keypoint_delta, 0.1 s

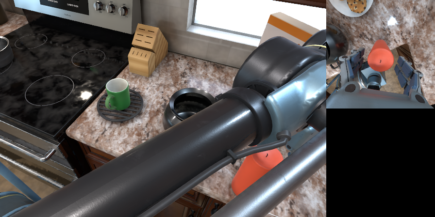R 243 423 247, 1 100 0, 45 -1 -89, 96. Camera 603, 1 73 68, 100 -1 0

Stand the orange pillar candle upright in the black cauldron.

R500514500500500500500499500
